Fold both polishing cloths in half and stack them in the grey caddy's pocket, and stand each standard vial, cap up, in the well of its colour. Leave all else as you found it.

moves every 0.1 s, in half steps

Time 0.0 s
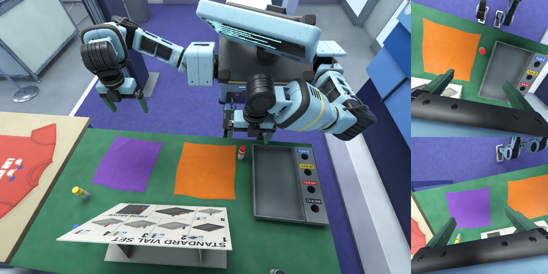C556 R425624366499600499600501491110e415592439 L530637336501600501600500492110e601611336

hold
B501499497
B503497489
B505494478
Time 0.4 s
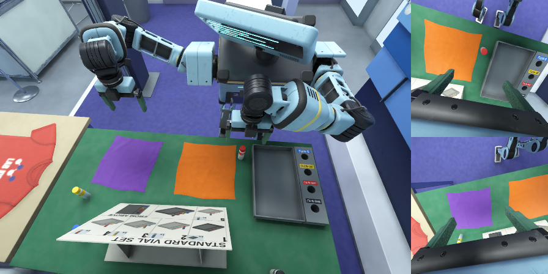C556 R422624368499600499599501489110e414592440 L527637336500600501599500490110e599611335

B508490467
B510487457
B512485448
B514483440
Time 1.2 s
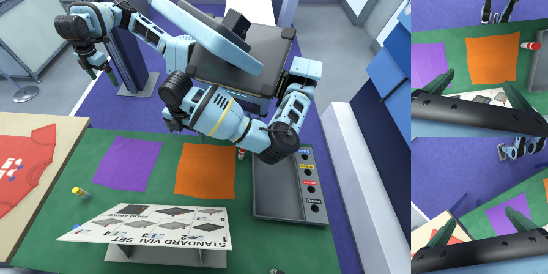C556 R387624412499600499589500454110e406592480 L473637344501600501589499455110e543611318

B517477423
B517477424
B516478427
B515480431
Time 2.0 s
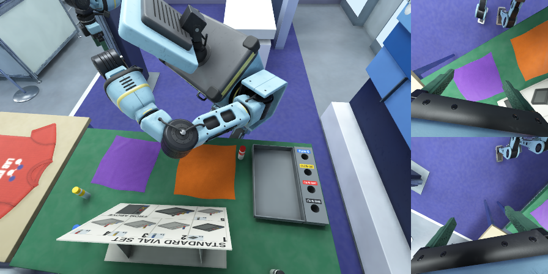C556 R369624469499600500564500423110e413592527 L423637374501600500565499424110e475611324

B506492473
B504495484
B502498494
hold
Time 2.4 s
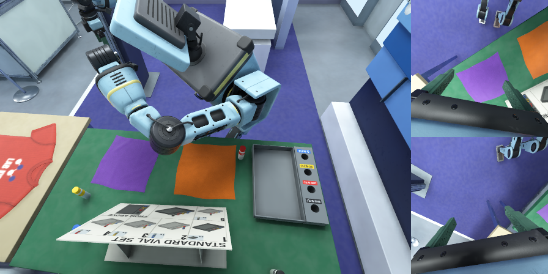C556 R368624476499600500561500421110e416592533 L418637378501600500562499421110e466611327

hold
hold
hold
hold
hold
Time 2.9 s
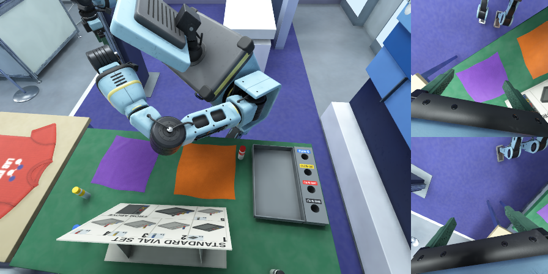C556 R369624476499600500561501421110e416592533 L418637378501600500562500421110e466611326

L500500497500500500460
L497506489500496500460e508490491
L491512475500490500460e518484481
L484520452500484500460e524478474
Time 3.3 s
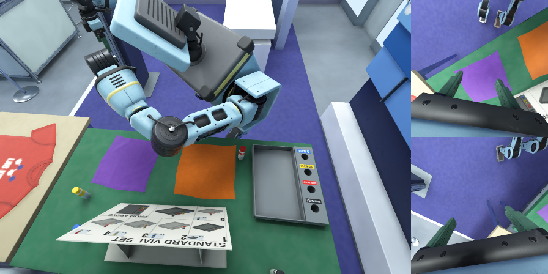C556 R369624476499600500561501421110e416592533 L417639374501600500566500425066e468609325

L476528434500478500462e533474468
L473534426500474500500e533472470
L472534422500472500500e529480475
L471534419500470503500e520502475
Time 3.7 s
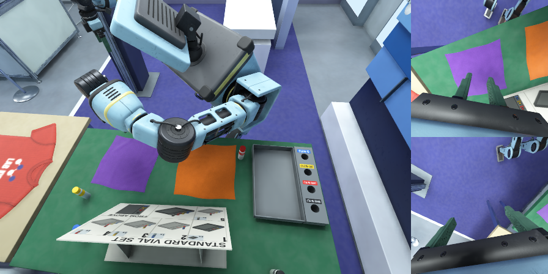C556 R369624476499600500561501421110e416592533 L411646358501600500579499439035e475604318

L471536419500472503500e513520477
L473536420500472500500e506520484
L473536420500472500500
L472536422499472501500
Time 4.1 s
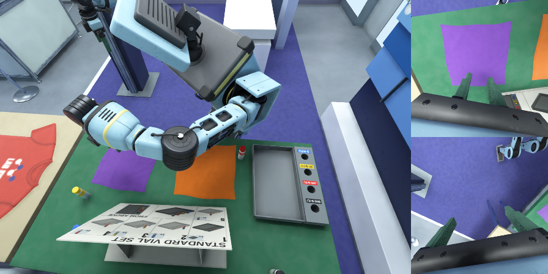C556 R369624476499600500561501421110e416592533 L405654340500600501591500458035e477608314

L472536422499472501500
L473534423499472501500
L475532430500476500500
L481524447500482500500
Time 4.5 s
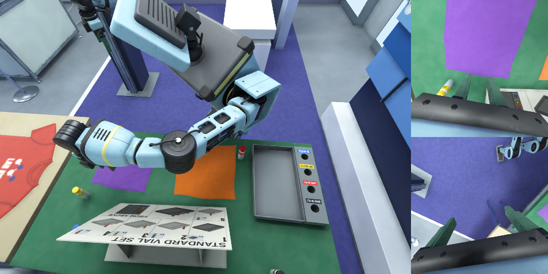C556 R369624476499600500561501421110e416592533 L399662324501600501597500477035e475613314

L489516468499488501500
L495506485499494501500
hold
hold
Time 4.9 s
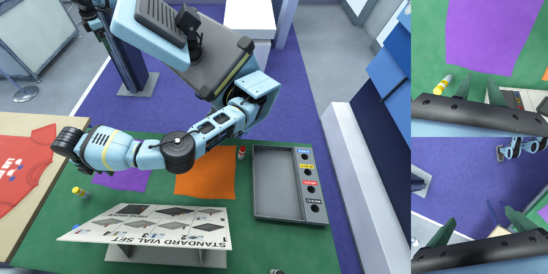C556 R369624476499600500561501421110e416592533 L398663321500600500598500481035e475615315

hold
L500500500
R500502500
R497506500499500499500
R494510500496500499500
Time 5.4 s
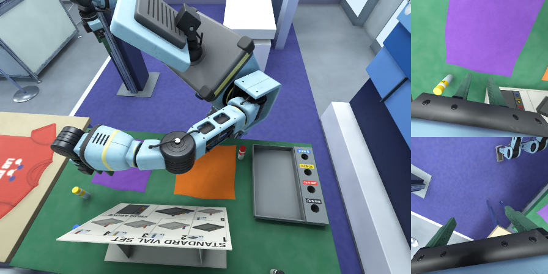C556 R368625476500600499561499421110e415592533 L398663321500600500598500480035e475614315

R492516503494500500500
R490522502493500499500e489534509
R487528499491498497500e483544509
R484534496490498499500e482548508
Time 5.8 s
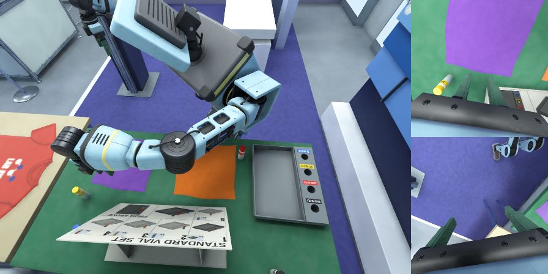C556 R366630476501600493562494422110e413599535 L398663321500600500598500480035e475615314

R483540489489498498500e480552506
R484544482489496498500e475558501
R481548477489494498500e473562497
R482550467486492498500e467566489
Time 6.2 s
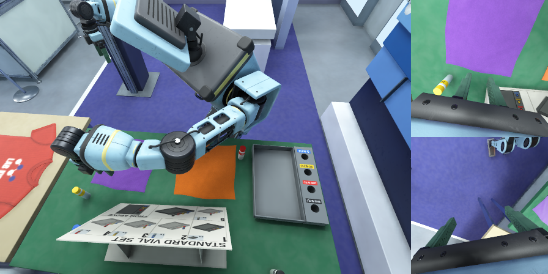C556 R362641472503599484564486425110e408612535 L398663321500600500598500480035e475615314

R483552454486490498500e463576484
R484552444487488499500
R487552431487486499500e458572466
R493548417486484498500e456568454
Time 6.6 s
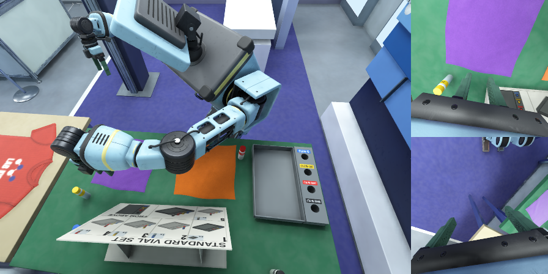C556 R358652458507596474571477433110e399628530 L398663321500600500598500480035e475615314

R506542402486486492500e453560442
R521538389488486486500e452552434
R532530380491484486500e450542421
R542520375494482489500e451532411
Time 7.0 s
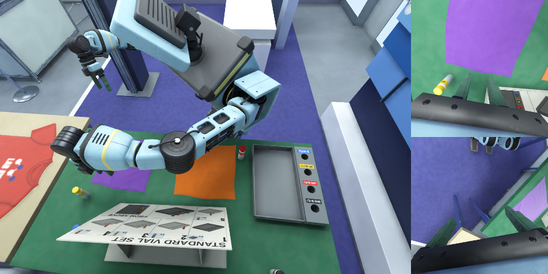C556 R363660433519593468576465444110e388640514 L398663321500600500598500480035e475614315

R550514375497480492500e454520406
R556506378500480494500e458508401
R561498384503478497500e464496398
R567494393504478501500e471484396
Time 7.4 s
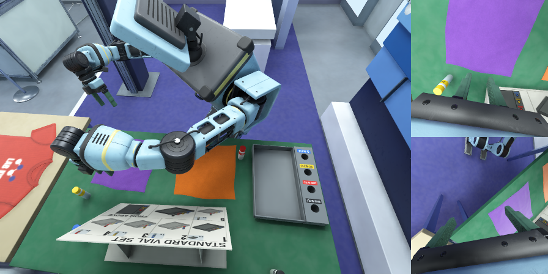C556 R376661406527592473582463457110e379642492 L398663321500600500598500480035e475615315

R570492401507478507500e476472399
R569492411507480510500e484468403
R568492421509482511500e491462407
R564492431510482512500e497456412
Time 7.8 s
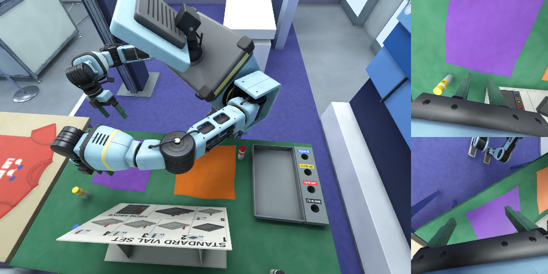C556 R391659387523596484591473468110e375635470 L398663321500600500598500480035e475614315

R559492443510484515500e503454418
R552494453509486517500e507454428
R547496461509488517500e510454439
R540498469509490517500e513456444
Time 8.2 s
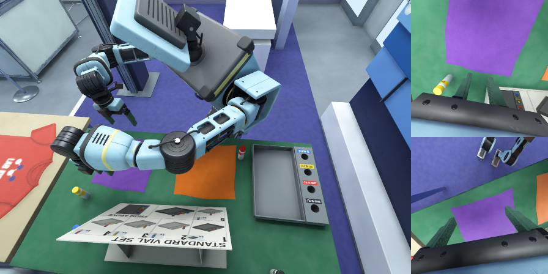C556 R402658377512599494596487476110e376625453 L398663321500600500598500480035e475615315

R532498475508492515500e514462453
R526500481506494514500e513470463
R519500485505496513500e512476470
R515500490505496510500e509482478
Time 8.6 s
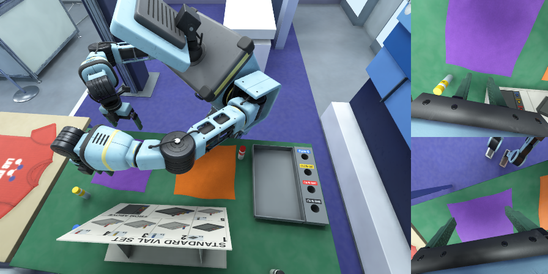C556 R407658373502600499598498480110e379618444 L398663321500600500598500480035e475615315

R510500493503498506500e508486483
hold
hold
hold
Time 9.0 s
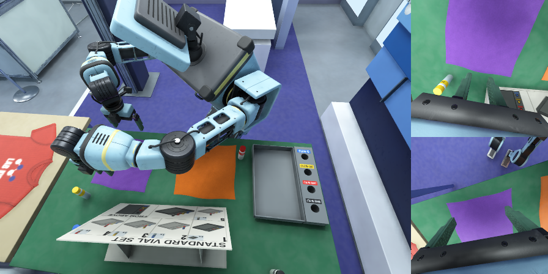C556 R408658372500600500598500480110e380616442 L398663321500600500598500480035e475614315

R501500501
hold
R500500500
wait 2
R499514499500498500460 L500510500
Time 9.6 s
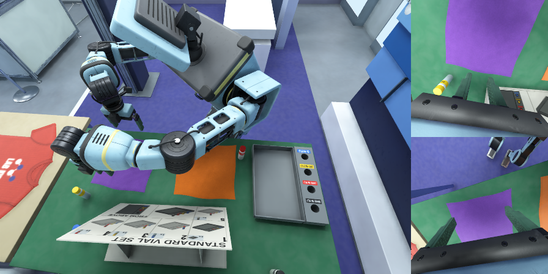C556 R408658372500600500598500480110e380616442 L398663321500600500598500480035e475614314

R498532496500498500460 L499524499
R497558494500498500460 L498544496500498500500
R497576492499498501460 L498558496
R497580492499498501460 L500564497500498500500
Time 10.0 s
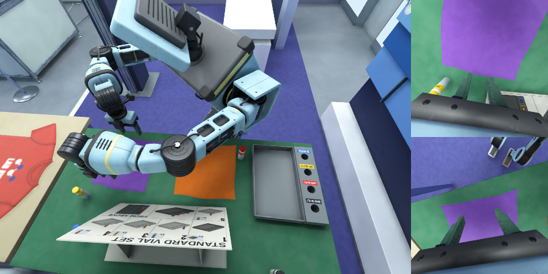C556 R408670371500600500598500481061e380623442 L398672320500600500598500481035e475619314

R498576493500496500474e500532497 L500562497500498500500
R498564496500498500500 L500556497500498500500
R499550499 L500548500
R500536500 L500534500
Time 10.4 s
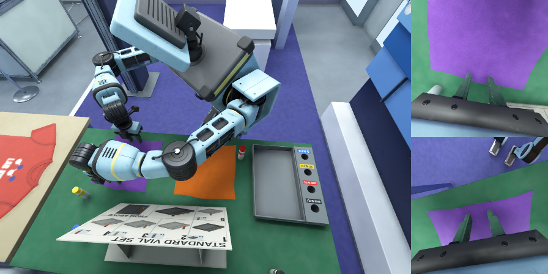C556 R407684370500600500599500483035e380629441 L398684320500600500598500483035e475625313

R500522500 L500522500
R500510500 L500510500
hold
hold
hold
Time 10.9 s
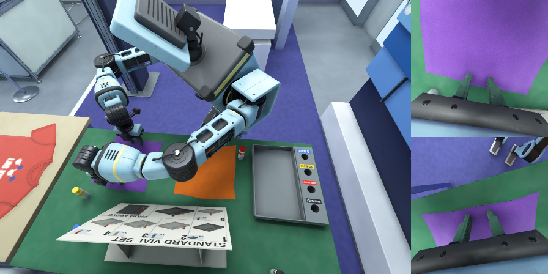C556 R407687370500600500599500483035e380631441 L398687320500600500598500483035e475627313

R500502500 L500504500
R500504500 L500506500
R500506500 L500506500
R500508500 L500506500
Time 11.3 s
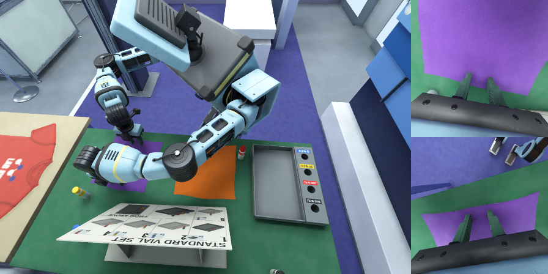C556 R407687370500600500599500483035e380631441 L398688320500600500598500483035e475627313

L500508500
L500508500
R500506500 L499506499
R500506500500500500490 L499508499500500500490
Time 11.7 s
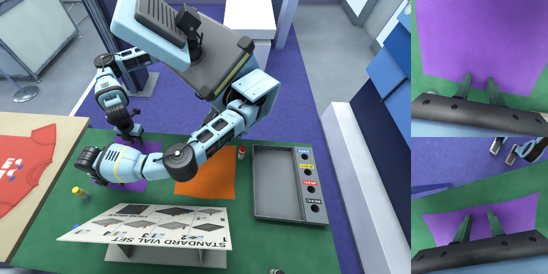C556 R407687370499600500599501483035e380631441 L398689320500600500598500483035e475628313

R499506501500500500490 L499508501
R500508503500500500490 L499506501500500500490
R499508501500500500490 L497506500500500500490
R497508500500500500490 L497506500500500500490
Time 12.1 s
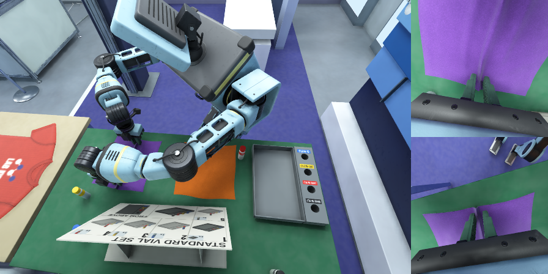C556 R407687370499600499599501483016e380631441 L399689320501600500598499483016e475628313

R499506501500500500492 L497506500500500500492
R500506503501500499495 L499508501501500501493
R499508501
R500508500 L499506499500500500495
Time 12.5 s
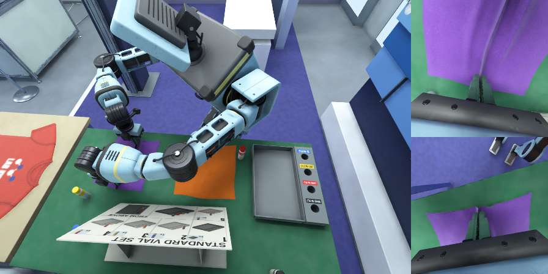C556 R407687370500600500598500483002e380631442 L398689320500600500598500483005e475628313

hold
hold
R500494500 L499492499
R500478500 L499476499
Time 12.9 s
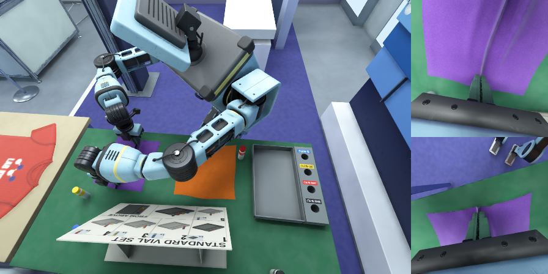C556 R407687370500600500599500483002e380631441 L398689320500600500598500483002e475628313

R500450500 L500446500
R500426500 L501424501
R500414500 L500412500
R500412500501500501500 L500410500
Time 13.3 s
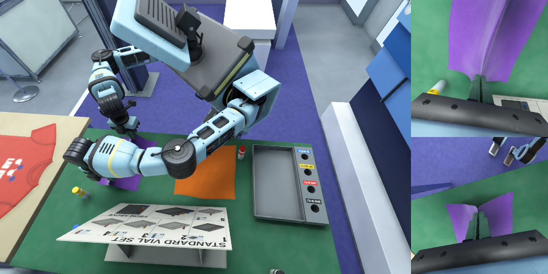C556 R407672370500600500599500483002e380624441 L398673320500600500598500483002e475620313

R499412499e507448493 L500408500
R499412499e506446497 L501408501
R500412500 L501408501
R500412500e513442498 L500408500
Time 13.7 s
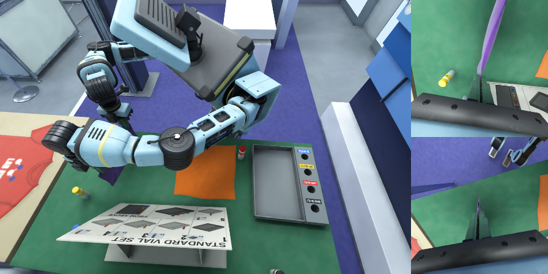C556 R407653370500600500598500483002e381613440 L398653320500600500599500483002e474610316

R500416500e517428502 L500412500
R500422500e519432504 L501420501
R500440500e517444505 L501440501
R500464500e511468502 L500464500
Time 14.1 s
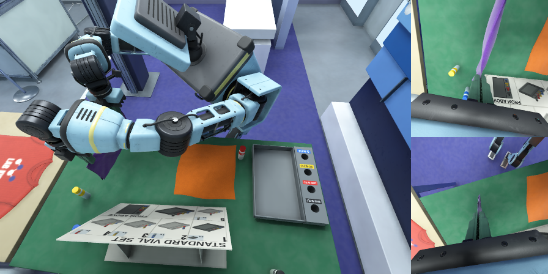C556 R407636370500600500599500483002e385599441 L398636320500600500598500483002e472601322

R499484499e506486500 L499482499
hold
hold
R500500500
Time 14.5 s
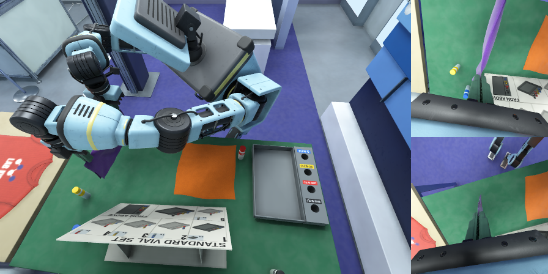C556 R407634370500600500599500483002e386597441 L398633320500600500598500483002e472600324

hold
hold
hold
B499501501
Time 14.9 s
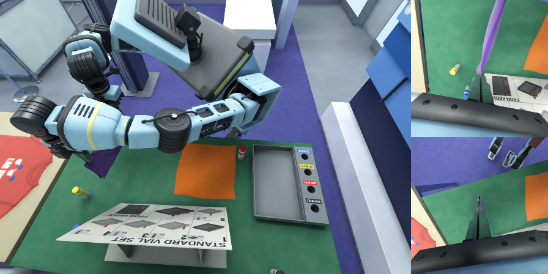C556 R407634370500600500599500483002e386597441 L398633320500600500598500483002e472600324

B496504502
B492508503
B488512505
B484516507
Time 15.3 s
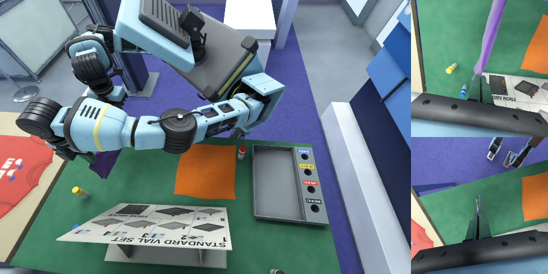C556 R412634368500600500599500484002e390597439 L403634319500600500599500484002e477600323

B480519509
B476522511
B473525512
B471528513
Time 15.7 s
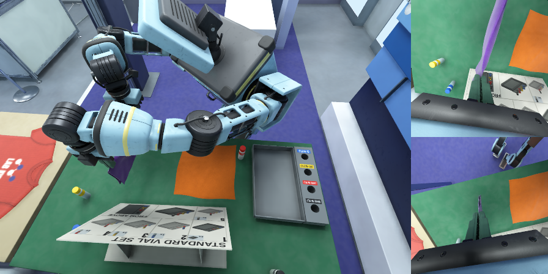C556 R428634364500600500599500487002e404597434 L421634314500600500599500487002e495600320

B468531514
B466533515
B464534516
B463535516
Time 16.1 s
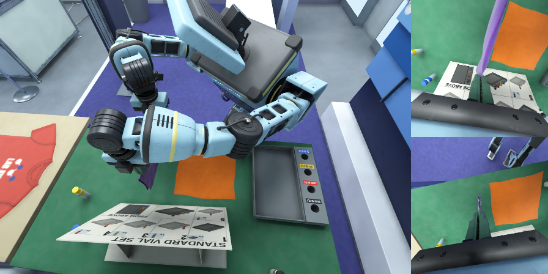C556 R452634358500600500600500491002e425597427 L448634308500600500600500491002e521600318

B462536517
B461537517
B461537517
B461537517
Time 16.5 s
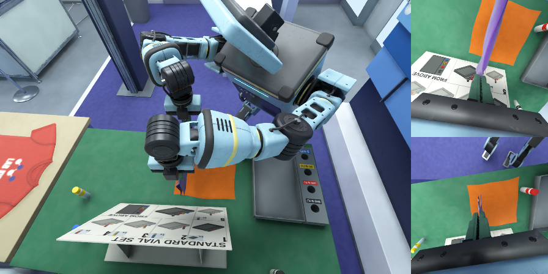C556 R480634353500600500600500497002e449597421 L478633303500600500600500497002e550600316

B462536517
B463535516
B465533516
B467531515
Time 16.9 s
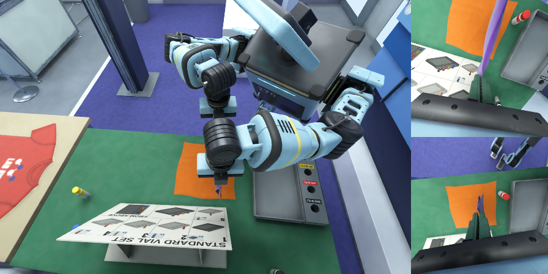C556 R506634350500600500600500502002e472597415 L507633299500600500600500502002e579600316

B469529514
B472527512
B475525511
B478521510
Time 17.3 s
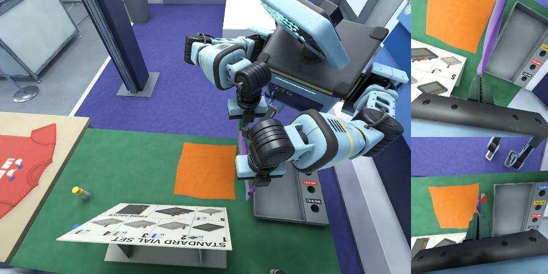C556 R527633348500600500600500506002e490597412 L530633297500600500600500506002e601600317

B481518508
B485514506
B489510505
B494506504
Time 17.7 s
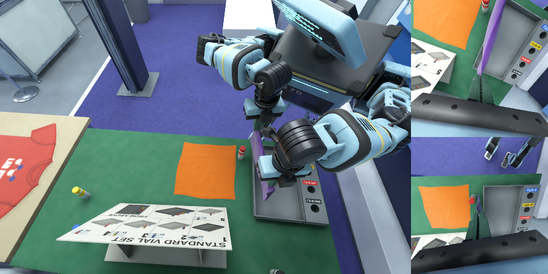C556 R539633347500600500600500508002e500597411 L542633297500600500600500508002e613600319

B498503501
hold
hold
hold
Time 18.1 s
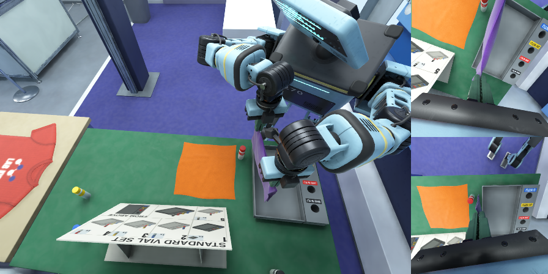C556 R539634347500600500600500508002e501597411 L543634297500600500600500508002e614600319

hold
hold
hold
hold
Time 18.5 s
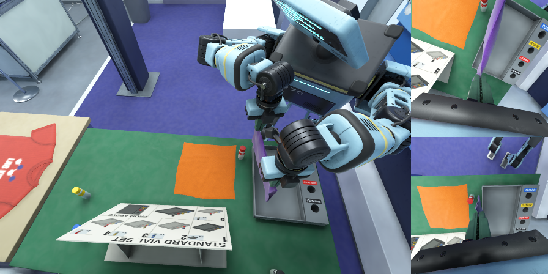C556 R539634347500600500600500508002e501597411 L543633297500600500600500508002e614600319

hold
hold
hold
hold
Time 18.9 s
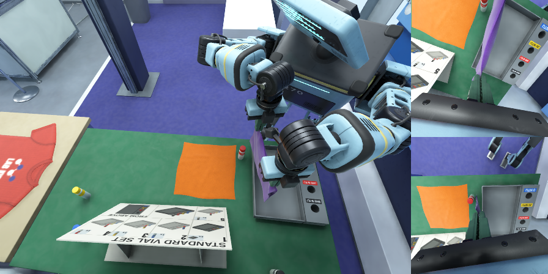C556 R539634347500600500600500508002e501597411 L543633297500600500600500508002e614600319

hold
hold
hold
hold
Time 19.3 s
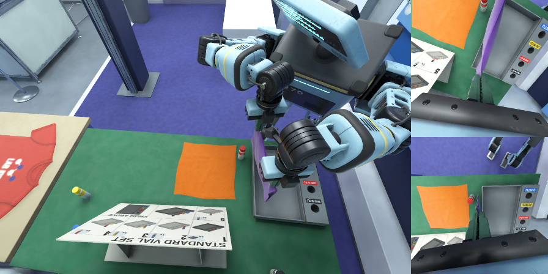C556 R539634347500600500600500508002e501597411 L543633297500600500600500508002e614600319

hold
hold
R507500498500506500500 L497500500500504500500
R515500498500512500500 L496502499500512500500
